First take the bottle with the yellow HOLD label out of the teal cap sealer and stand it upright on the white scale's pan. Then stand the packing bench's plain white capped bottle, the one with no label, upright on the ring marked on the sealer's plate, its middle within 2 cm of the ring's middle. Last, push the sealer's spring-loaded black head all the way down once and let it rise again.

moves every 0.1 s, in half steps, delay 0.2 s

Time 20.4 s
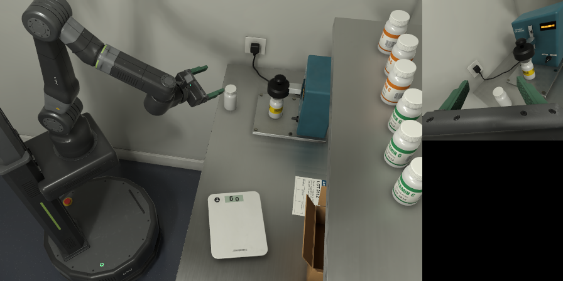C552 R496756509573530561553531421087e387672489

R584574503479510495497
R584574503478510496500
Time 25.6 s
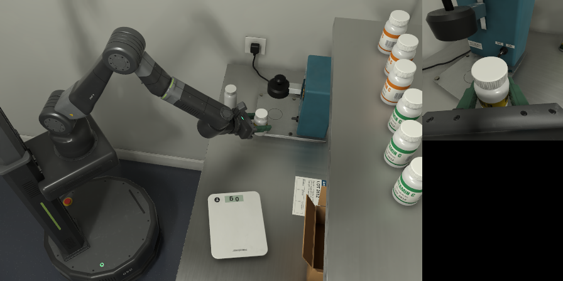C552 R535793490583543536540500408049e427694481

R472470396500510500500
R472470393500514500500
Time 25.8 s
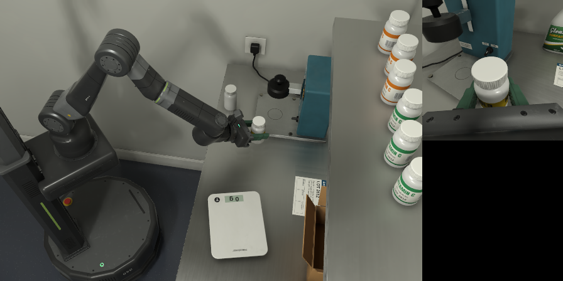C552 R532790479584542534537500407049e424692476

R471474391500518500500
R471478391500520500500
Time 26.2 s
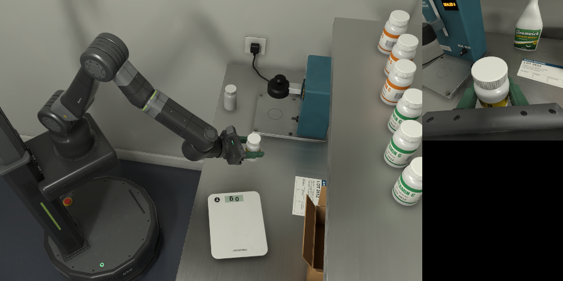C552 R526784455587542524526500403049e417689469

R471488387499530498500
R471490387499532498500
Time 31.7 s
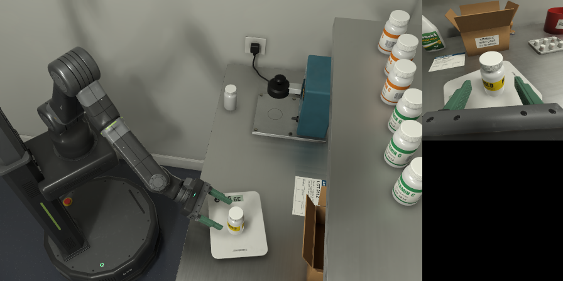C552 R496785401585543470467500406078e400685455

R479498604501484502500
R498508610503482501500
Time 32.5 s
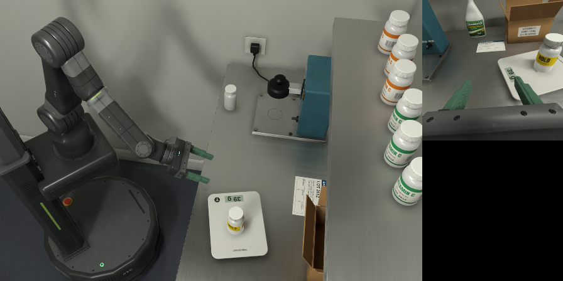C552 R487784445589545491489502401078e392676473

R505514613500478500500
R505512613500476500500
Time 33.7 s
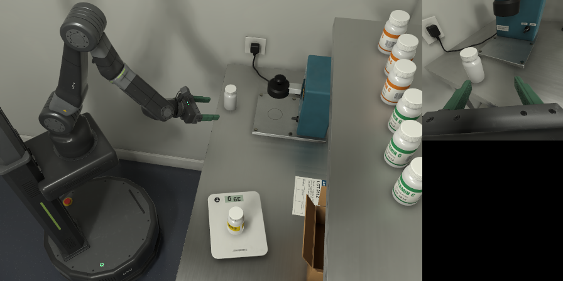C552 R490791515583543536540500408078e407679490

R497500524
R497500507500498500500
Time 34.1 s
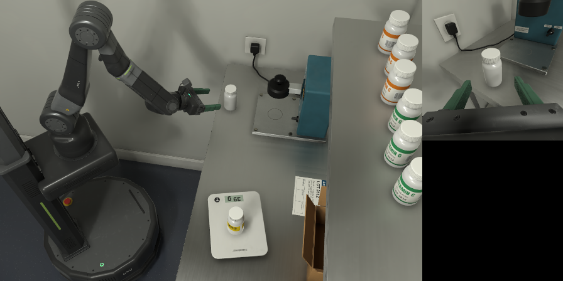C552 R490792523581542542546500411078e409680492

hold
hold
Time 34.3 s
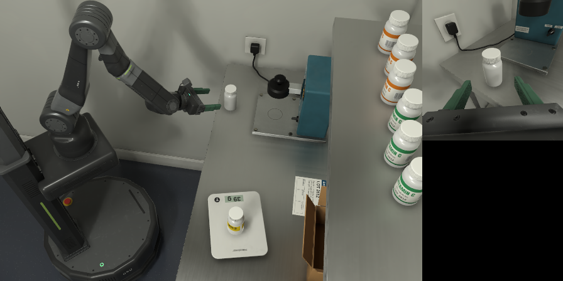C552 R490792523580542542546500411078e408680492

R514508510
R531516517
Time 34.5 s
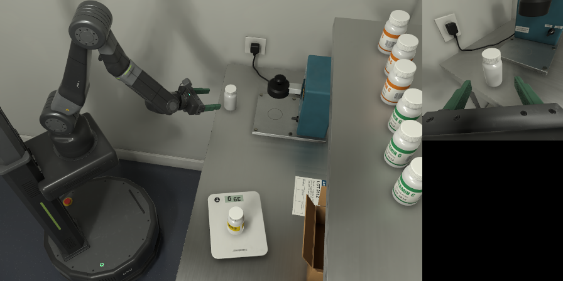C552 R490792523580542542546500411078e408680492

R547526526
R555528530
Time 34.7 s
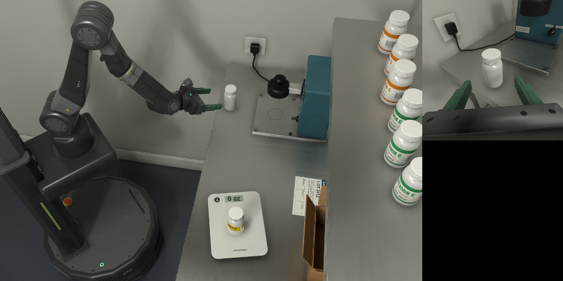C552 R492794524580542542546500411078e410681492

R559530533
R556528532
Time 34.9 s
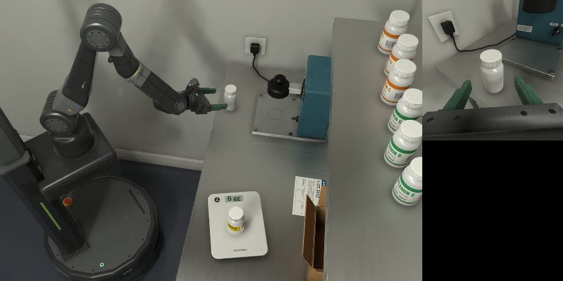C552 R498797527580542542546500411078e414684493

R544524525
R530516518
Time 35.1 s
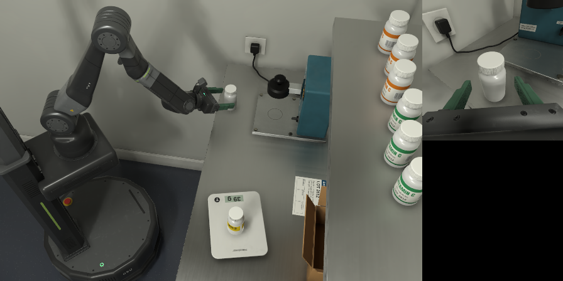C552 R505800531580542542546500411078e420688495

R515506507
R502500503
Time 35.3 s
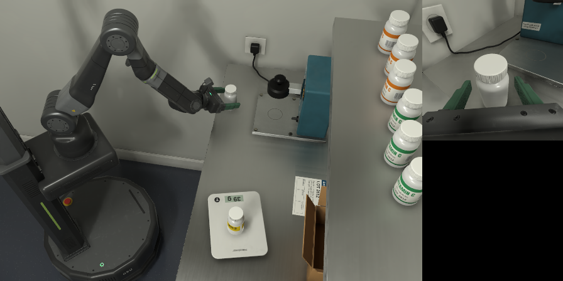C552 R509803533580542542546500411078e425691497

hold
R497498499500500500468
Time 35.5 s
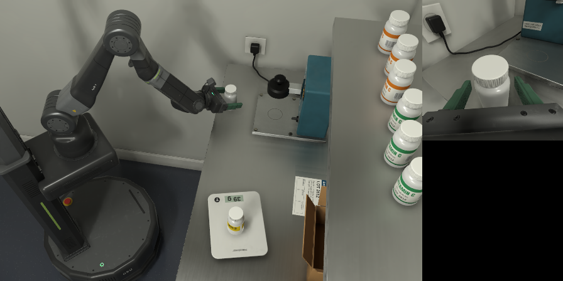C552 R511803534580542542546500411078e427692498

R497498499
hold
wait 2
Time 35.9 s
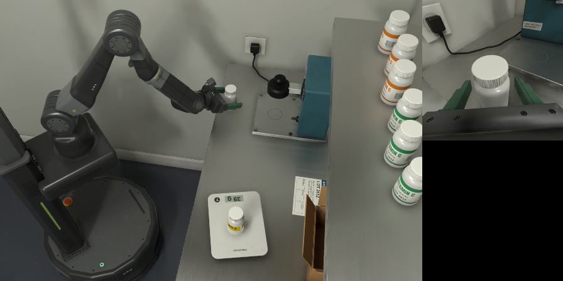C552 R511803534580542542546500411078e427692498

hold
hold
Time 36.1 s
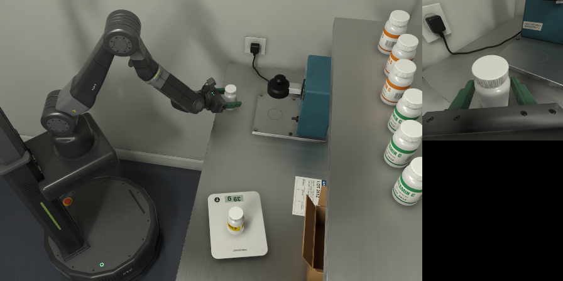C552 R511803534580542542546500411049e427692498

hold
R497498499500500500496
R497496499
R499482498
R504466495
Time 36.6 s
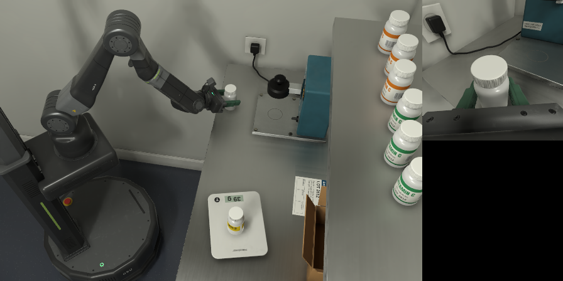C552 R511803534580542542546500411049e427692498

R520464476499504498500
R540472456499508498500
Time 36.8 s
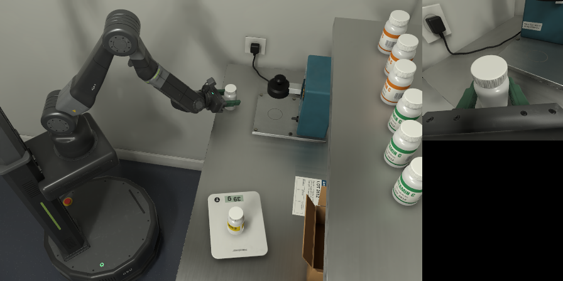C552 R511802534580543542546500411049e425692498

R556486440500510500500
R566494433500512500500
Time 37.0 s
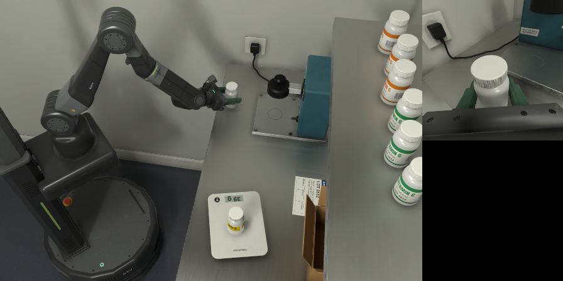C552 R514798531581542540544500410049e423690496

R575498439500512500500
R579498453500510500500
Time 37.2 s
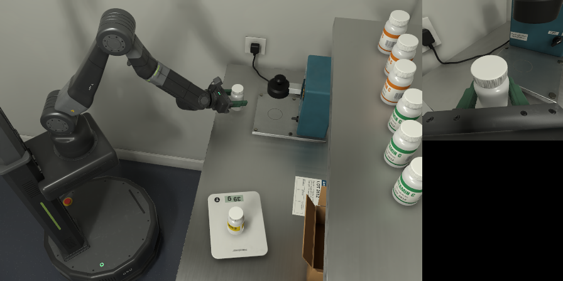C552 R519797526582542538542500409049e424690495

R582498475500506500500
R583498494500504500500
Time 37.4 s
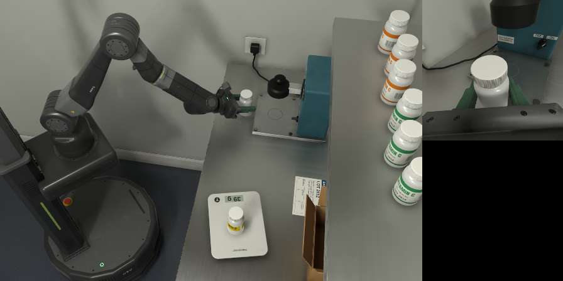C552 R527797519584542535538500408049e426692493

R577498513499504498500
R566500522
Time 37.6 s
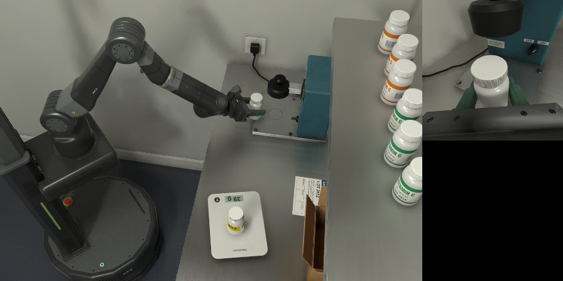C552 R536797515584543533536500407049e430696493

R548504520
R532504515
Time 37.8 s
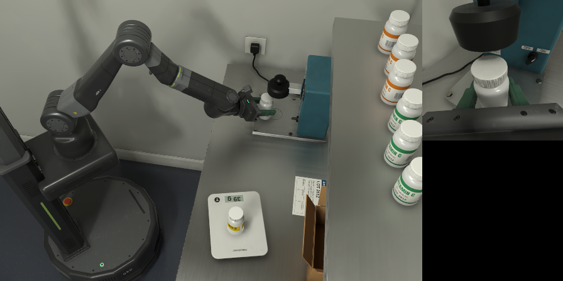C552 R545797516585542532535500406049e434699494

R515500507
R502498503
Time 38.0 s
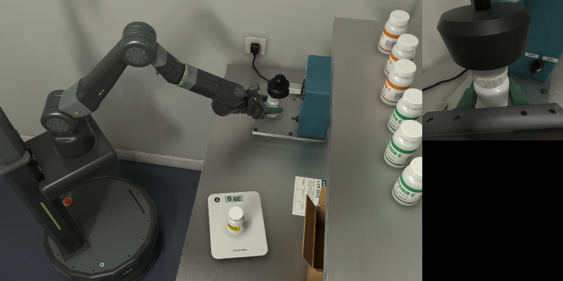C552 R551798519585542531535500406049e437702497

hold
hold
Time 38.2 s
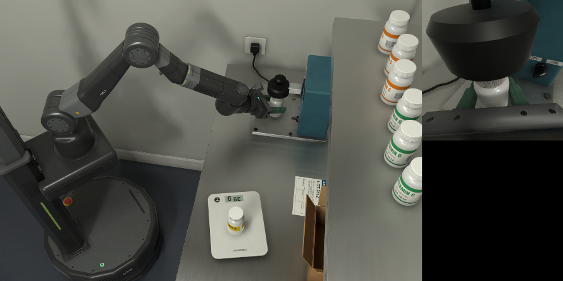C552 R553798519585542531534500406049e438704497

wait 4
R496500501
R496502501
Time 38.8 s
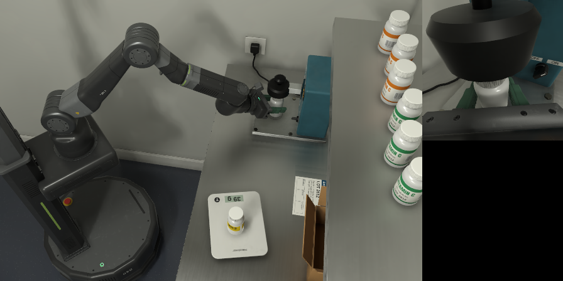C552 R553798520585542531535500406049e438704497

R497506499
R497508499
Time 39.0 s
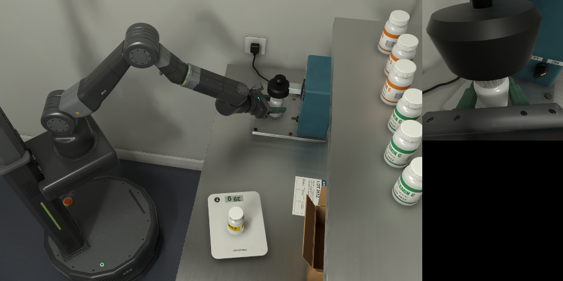C552 R553798520585542531535500406049e438704497

R497506499
R497506499
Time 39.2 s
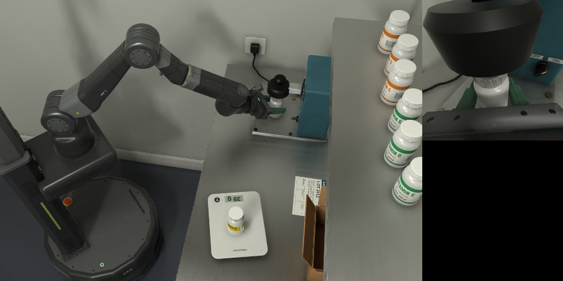C552 R553800519585542531535500406049e439705497

R497510499
R497498499
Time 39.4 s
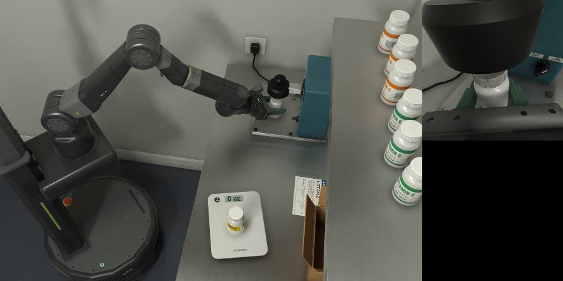C552 R553800519585542531535500406049e439705497

hold
hold
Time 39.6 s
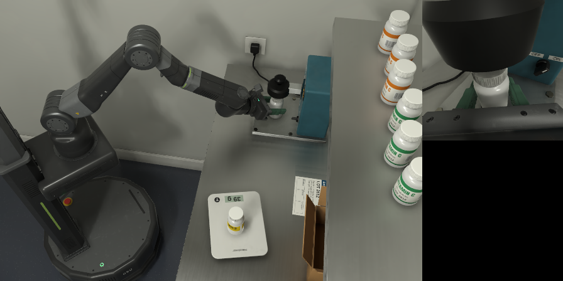C552 R553800519585542531535500406050e439705497

hold
hold
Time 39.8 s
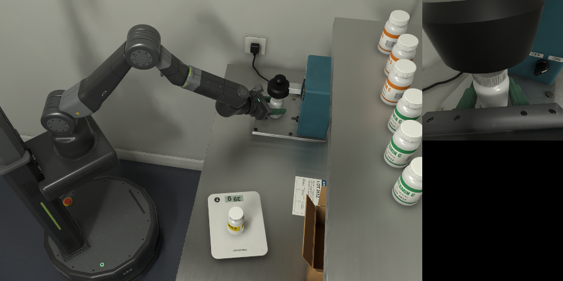C552 R553800519585542531535500406049e439705497

hold
R497498502500500500529
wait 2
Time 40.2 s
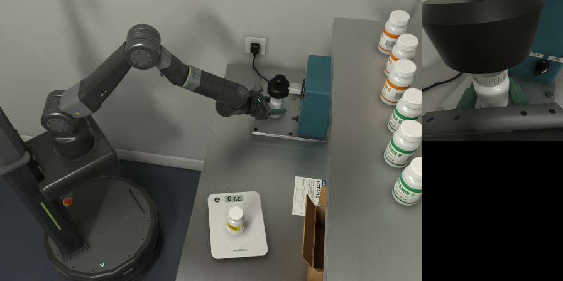C552 R553800519585542531535500406049e439705497

R497496499
hold
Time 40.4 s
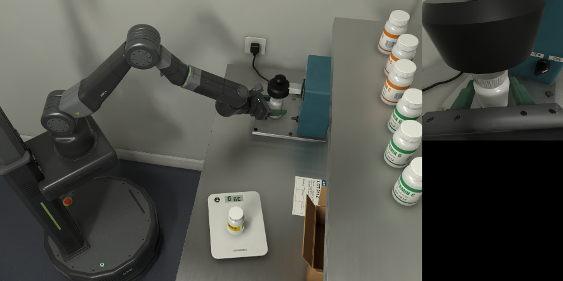C552 R553800520585542531535500406073e439705497

hold
hold
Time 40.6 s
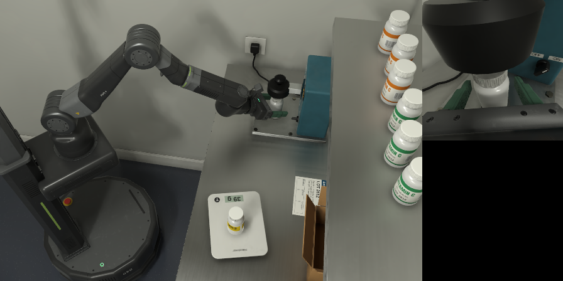C552 R553800519585542531535500406078e439705497

hold
R481490494
R462482487500498500500
R440470480
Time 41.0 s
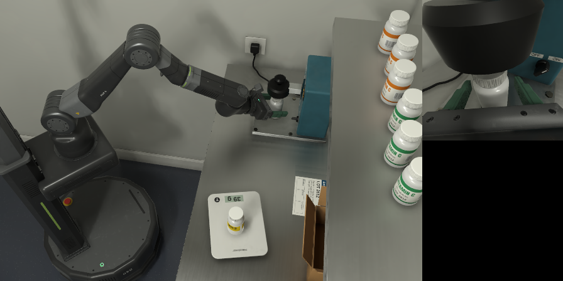C552 R553800519585542531535500406078e439705497

R428462477501498502496
R420450475500496500500
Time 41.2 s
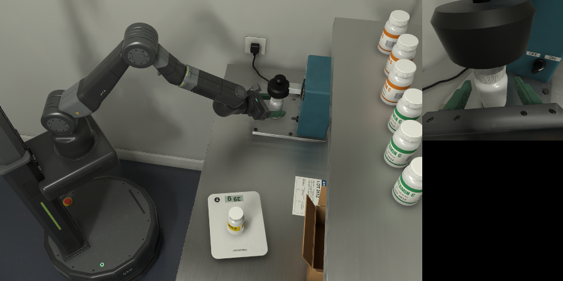C552 R548797517585542532535500406078e434700495

R420442475501490497483
R438432484502480496500
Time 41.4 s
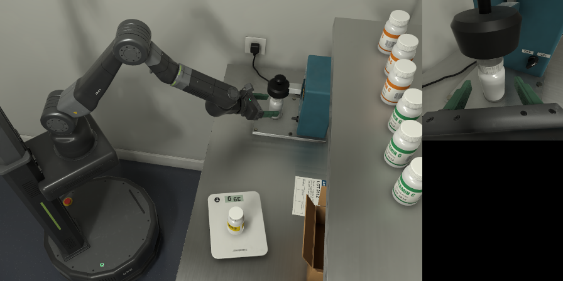C552 R540793515584543533536500407078e428693493

R462424494502470496475
R483428504499466498500
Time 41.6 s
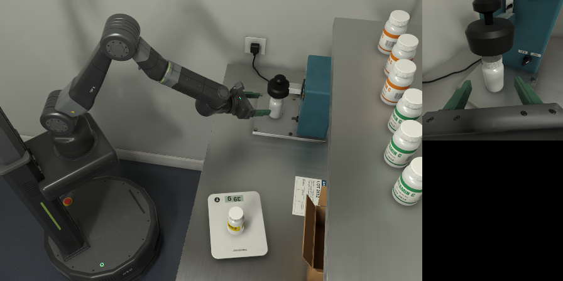C552 R534788513584542535538500408074e424691492

R493434507495464503487
R497438509490466507500
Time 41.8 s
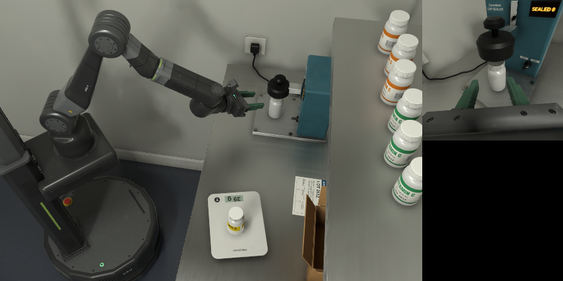C552 R529778512579540546551500414049e417686490

R498440508487470509490
R501446509483472514500
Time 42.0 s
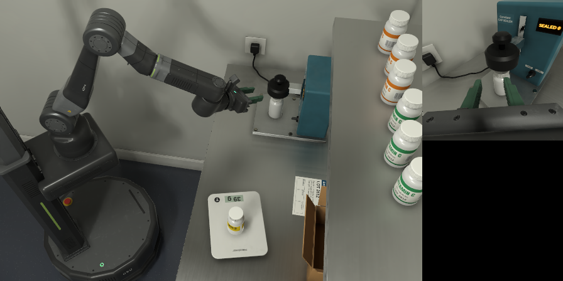C552 R529773512574541553559499419036e416685490

R506454508480476516492
R512460507475480517500
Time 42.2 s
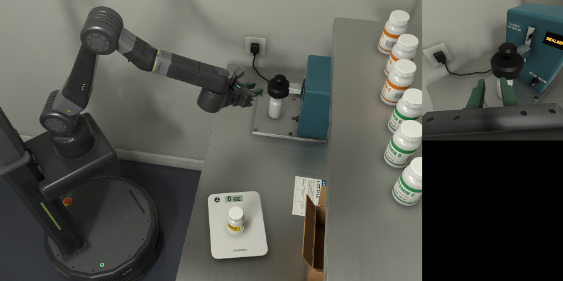C552 R529766513564548560570498428026e415684492

R513464505474486518494
R516468506471490518500
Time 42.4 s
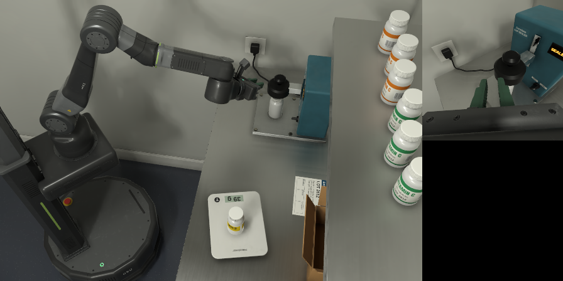C552 R530762514557555561575497433018e415684492

R519472506471494518497
R523478506470500516500
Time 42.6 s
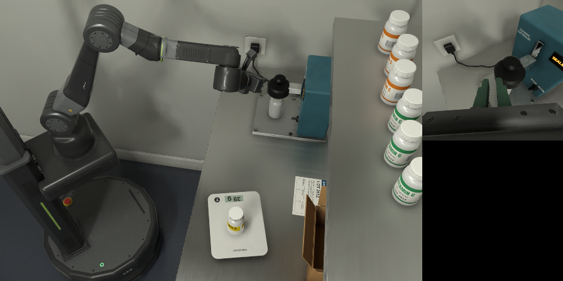C552 R532758514549564559579496438012e416685494

R526482506469504514500
R527484508469508514500
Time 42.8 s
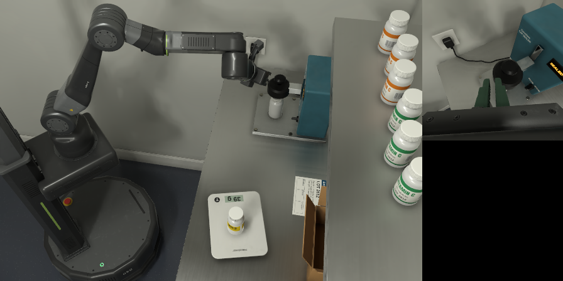C552 R535755515542575550581495441009e420688498

R531486506467510513491
R532488505468514510500
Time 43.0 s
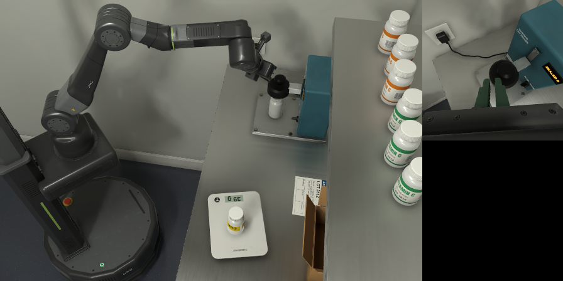C552 R537754516539581543580493441009e422689500

R533490506471516508500
R529496507473518504500
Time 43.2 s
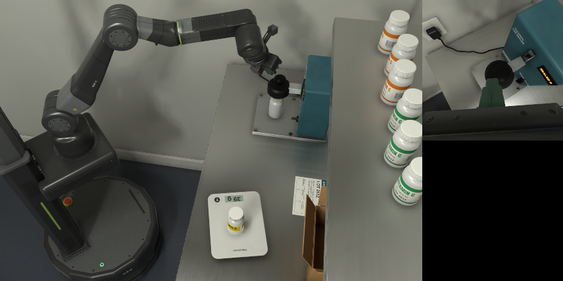C552 R540752516536588532578489439000e426692504

R526506506477518501500
R518518505484514501500
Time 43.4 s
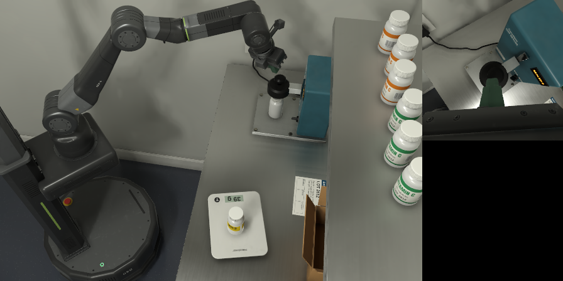C552 R545751517535592517574484435000e432699509

R509526503491508501500
R503518501
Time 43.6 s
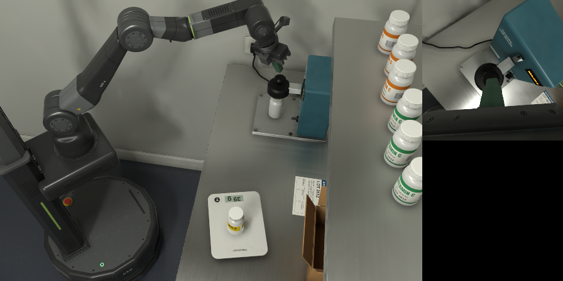C552 R548752518535593507570479432000e435702512

R497504499499500498500
hold
